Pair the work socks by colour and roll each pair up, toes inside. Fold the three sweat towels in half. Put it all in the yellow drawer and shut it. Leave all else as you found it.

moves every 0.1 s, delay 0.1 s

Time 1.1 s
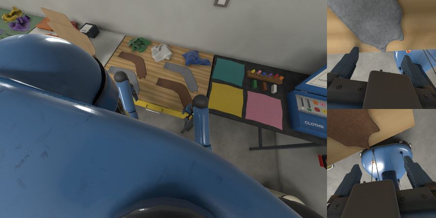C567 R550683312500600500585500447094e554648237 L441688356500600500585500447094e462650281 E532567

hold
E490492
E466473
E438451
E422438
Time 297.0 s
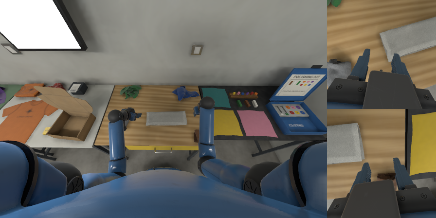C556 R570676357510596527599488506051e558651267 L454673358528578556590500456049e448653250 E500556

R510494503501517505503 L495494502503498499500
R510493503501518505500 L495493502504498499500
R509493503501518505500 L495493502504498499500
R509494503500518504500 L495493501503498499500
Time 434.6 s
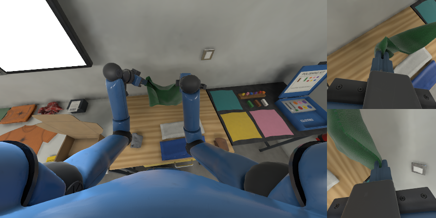C556 R531615378501565576501424565003e544642288 L476615378543572554578500438004e450637298 E500556

R496505499 L495505496495494492500
R495506498499499500500 L494506495493493491500
R495506498499498500500 L494506495492492490500
R495506499 L493507496492492489500
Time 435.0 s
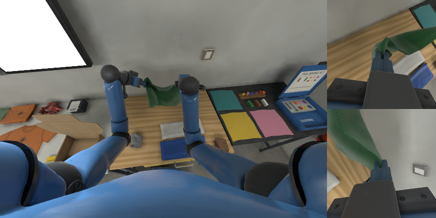C556 R530617377500565576500424565003e544642286 L474617377546572552582487445004e448638297 E500556

R495507499499498499500 L493507496492492489500
R495507498 L493507495492491489500
R494506498499498500500 L494507495493491489500
R495506499 L493506496493492490500
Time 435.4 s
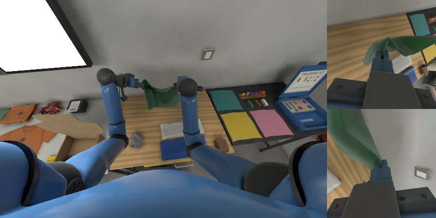C556 R528621377499566575498425566003e544643284 L471621375552570550585467459004e445640293 E500556

R495507499500499500500 L493506496492492490500
R495507499499498500500 L494507496492492489500
R495506499 L494507495493492489500
R495506499499499500500 L493506495493492490500
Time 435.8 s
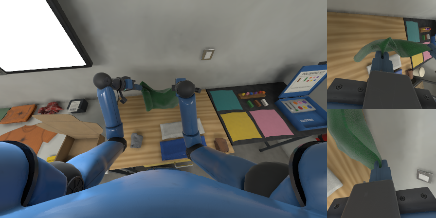C556 R525624377497567574497426567003e544644283 L468624373556567548582449474004e443642290 E500556

R495507498 L493506496492492490500
R495507498500498500500 L493507496492492490500
R495507499499498500500 L493507496492491489500
R495506499499498500500 L494506496492491489500
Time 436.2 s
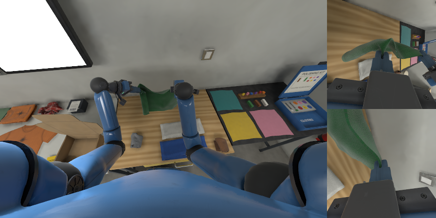C556 R523627376495567574496426567003e544645281 L465627371561563548575435491004e441644286 E500556

R495506499 L494506496493492490500
R495507498499499499500 L493506496493492490500
R495507498499498499500 L493506496492492489500
R495506499 L493507496492492489500
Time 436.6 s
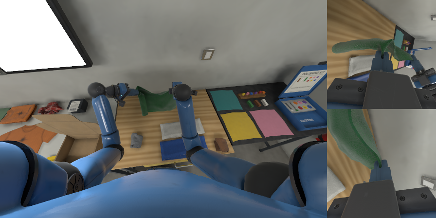C556 R521630376494568573494427568003e544646279 L462630370564559549564424508004e440646281 E500556

R495506499499499500500 L493506496493492490500
R495506498499498500500 L493506496493492490500
R495507498 L493507496492492490500
R496507499500499500500 L493506497492492490500
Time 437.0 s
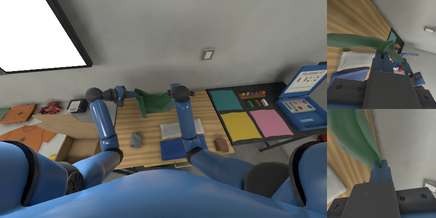C556 R518633375493569572492428569003e544646278 L459633368567554550549416525004e439647276 E500556

R496505499499499500500 L495504497494493492500
R497503499499499500500 L496503498496495494500
hold
hold
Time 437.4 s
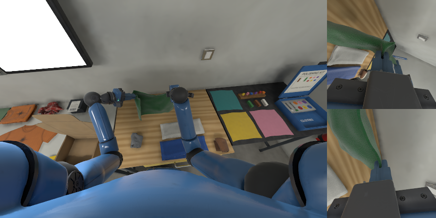C556 R517635375491570571491428569003e544647277 L456635367568551552535414537004e439649273 E500556

hold
hold
hold
R500500500
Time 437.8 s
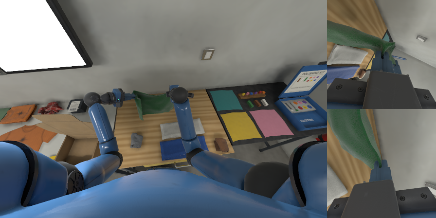C556 R517635375491570571491428569003e544647277 L456635367569550552535414537004e439649273 E500556

hold
hold
hold
hold
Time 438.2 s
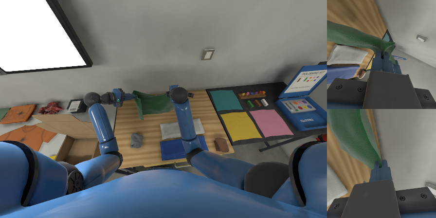C556 R517636375491570571491428569003e544647277 L456635367569550552535414537004e439649273 E500556

hold
hold
hold
hold
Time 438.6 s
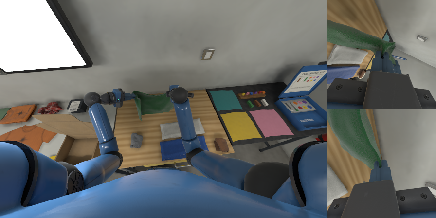C556 R517636375491570571491428569003e544647277 L456635367569550552535414537004e439649273 E500556

hold
hold
hold
hold
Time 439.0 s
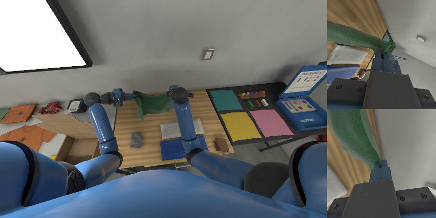C556 R517636375491570571491428569003e544647277 L456635367569550552535414537004e439649273 E500556

R501502493 L500505493
R502506485 L500510486501501501500
R502509478 L500513480501502502500
R503511475499500500500 L501516476501502503500
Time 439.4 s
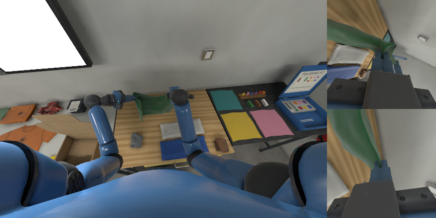C556 R517637372491570571491428569003e545648273 L456637364569551552535414537004e440650269 E500556

R503513478 L501519479502502503500
R502514484 L501519484502502503500
R502515492499500499500 L501519491502503504500
R502516497498500499500 L501519497503504505500
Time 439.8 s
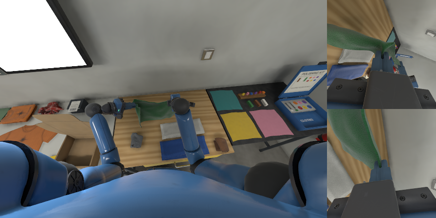C556 R518643363491570571491429570003e549651263 L456646355568553551541415532004e444652259 E500556

R503517500 L503519501503506506500
R505516502499500500500 L505518502504507506500
R508513502 L508514502505507507500
R510510503499499500500 L510510503505508507500
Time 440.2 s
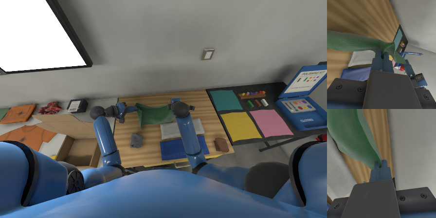C556 R520650362492572569491430571003e550652260 L458654355568555548550417525004e444652257 E500556

R514507505 L514507505505509507500
R518505506499500500500 L518504507505509507500
R520505508 L519503508505509508500
R519505509499500499500 L518504509505510508500
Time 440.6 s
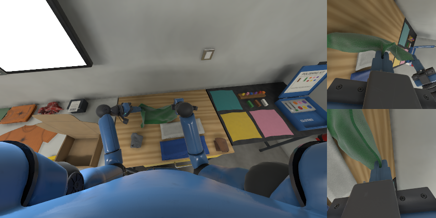C556 R526653364491573568491431572003e552652259 L464657357568559544561421511004e445652260 E500556

R516505509499500499500 L516504509505510508500
R512505510499500500500 L512504509506509508500
R510505511499500500500 L510505510506509508500
R508506512 L509504512505509508500
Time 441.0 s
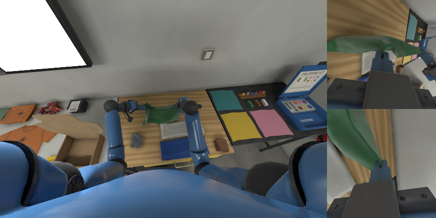C556 R533656369491573567490432573003e553652261 L471659361566564539571430495004e445651265 E500556

R506507513499500500500 L506505512505509509500
R504508514 L503506513505509509500
R501508515 L500507514505509509500
R498509515 L497508514505509509500
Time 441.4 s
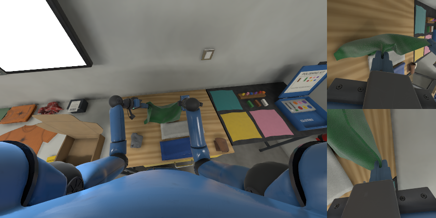C556 R536659375491574566491433574003e553651265 L474662367563569535577440480004e446649272 E500556

R496510516 L496508515505509509500
R495511517 L496508516504508509500
R496509514 L496507514503506507500
R497506509 L497505509503505505500
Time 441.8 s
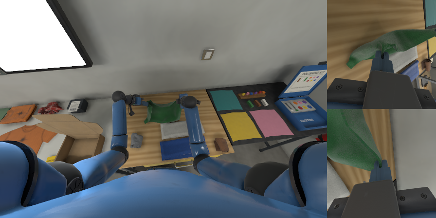C556 R534664382491574566490433574003e552650270 L473666374558575532581453465004e446647279 E500556

R498503504 L498502504
hold
hold
hold
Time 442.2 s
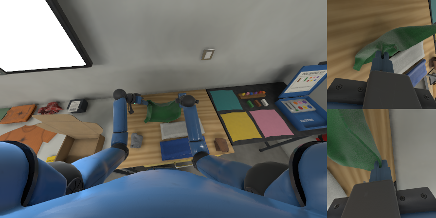C556 R533666384491574566490433574003e552649271 L472667376556577531581457460004e446646282 E500556

L500500500
hold
hold
hold
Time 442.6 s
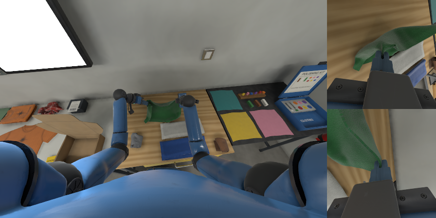C556 R533666384491574566490433574003e552649272 L472667376556577531581457460004e446646282 E500556

R500495498 L499495498500498498500
R500491496 L497490495499496496500
R500487494 L495485492498495495500
R501484492 L494481491497493493500
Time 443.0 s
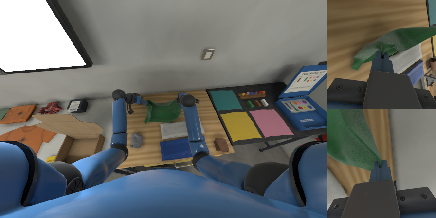C556 R533664384491574566490433574003e552649271 L471665375557575533581454463004e445646281 E500556

R501483491 L493481490497492492500
R501483491 L492482490497492492500
R501484490 L492482490496492492500
R501484490 L492482489496492492500
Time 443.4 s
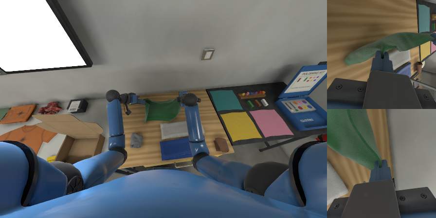C556 R534657380491574566490433574003e552649271 L468657371561570536579444475004e444647278 E500556

R501484490501500500500 L491483488496491491500
R502484489 L490483489495491490500
R502484488501500500500 L490484488495492490500
R502485488 L490485488495492491500
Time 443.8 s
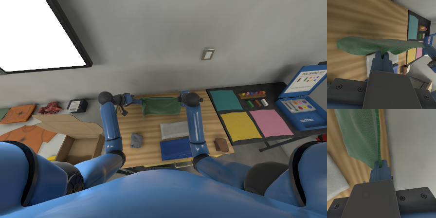C556 R534649375491573567491432573003e552650270 L463648366566564540572431491004e442649273 E500556

R502488491501500499500 L491488491496494493500
R503492494501501499500 L492492494498495495500
L494496497
R504499500
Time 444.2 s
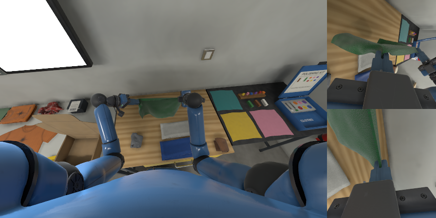C556 R534644371490572568490431572003e552650269 L461644362569559542565424500004e441649271 E500556

hold
hold
hold
hold
